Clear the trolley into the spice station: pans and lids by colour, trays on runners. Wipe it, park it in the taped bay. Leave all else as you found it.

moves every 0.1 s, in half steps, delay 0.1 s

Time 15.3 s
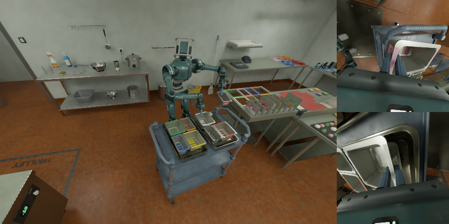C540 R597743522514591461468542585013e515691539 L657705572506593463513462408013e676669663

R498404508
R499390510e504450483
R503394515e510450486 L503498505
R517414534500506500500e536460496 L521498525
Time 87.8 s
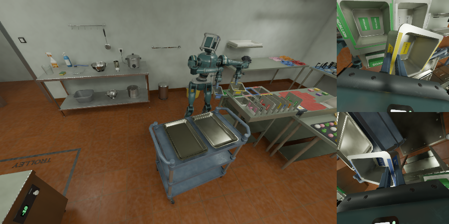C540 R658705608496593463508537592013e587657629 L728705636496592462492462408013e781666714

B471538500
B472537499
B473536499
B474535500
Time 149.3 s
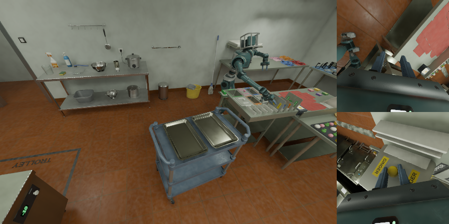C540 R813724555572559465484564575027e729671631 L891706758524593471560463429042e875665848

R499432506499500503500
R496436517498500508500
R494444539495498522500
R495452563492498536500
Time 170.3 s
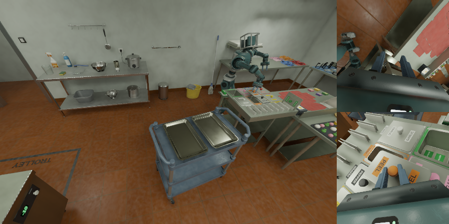C540 R789725624452564440422501563027e757652630 L891706758524593471560462429042e875664848

hold
hold
hold
R487504451
R475510402
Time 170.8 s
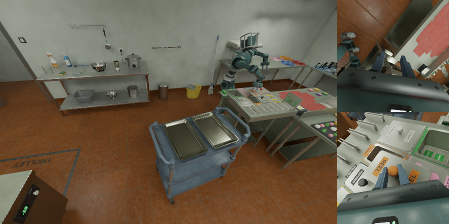C540 R788726620452564440422500563027e755652629 L891706758524593471560462429042e875664848

R470516391
R474522405e457524497
R486534442498498501500e476538496
R495544477e493540497
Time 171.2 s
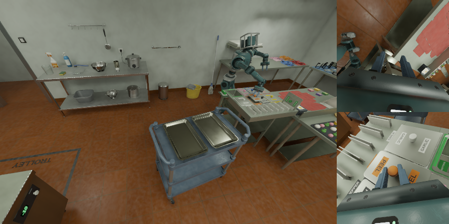C540 R782730602451564441423500563027e746654628 L891706758524593471560462429042e875664848

R500536496
R500520500500500500520
R501508502
hold
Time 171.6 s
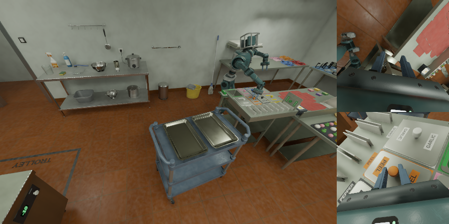C540 R782737600451564440422499563034e746660628 L891706758524593471560462429042e875664848

hold
hold
hold
R511474514
R525452524501500497500
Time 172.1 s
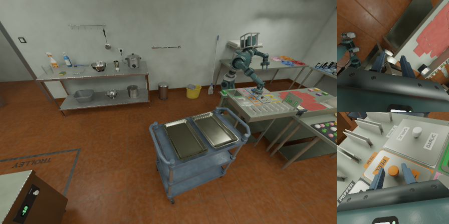C540 R782737601451564440422499563047e746660628 L891706758524593471560463429042e875664848

R548452512504500483500
R568464492507500467500
R580476472510500453500
R591484460513500442500e484492501
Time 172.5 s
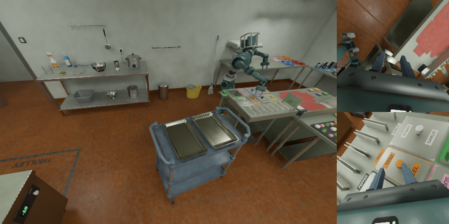C540 R792727603460571442423508563047e746657628 L891706758524593471560462429042e875664848

R596486457513500439500e484494501
R598484456513500439500
R598484456513500439500
R597482454512500437500
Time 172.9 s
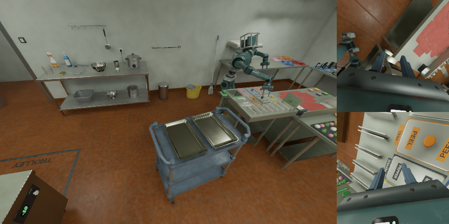C540 R813724593496586450433535565047e743656628 L891706758524593471560462429042e875664848

R597480454512500437500
R597478454512500437500e509514499
R596478457513498439500
R596476457511498440500
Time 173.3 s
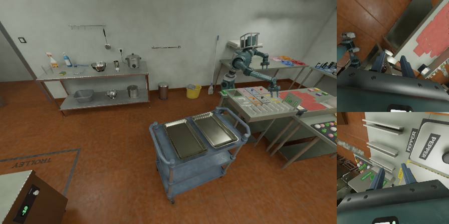C540 R834719583536583457454556569047e744659628 L891706758524593471560462429042e875664848

R592476458511500440500
R584476460512500445500
R549486473506500465500
R518496488502502484500
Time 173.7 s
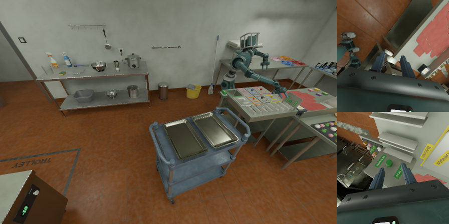C540 R855714573571561465482564575047e752668629 L891706758524593471560463429042e875664848

R505500497
hold
hold
hold
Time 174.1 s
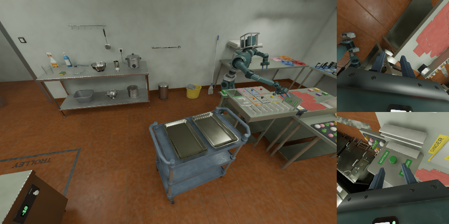C540 R857713572573559465485564575047e753668629 L891706758524593471560462429042e875664848

hold
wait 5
R524524485498500501497
R549546469
R554548470498500501500
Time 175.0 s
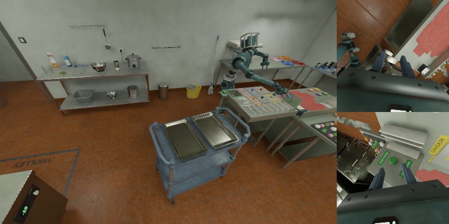C540 R860717570573559464484564575044e761672630 L891706758524593471560462429042e875664848

R543538477
R526522485
R513512491
R505506497
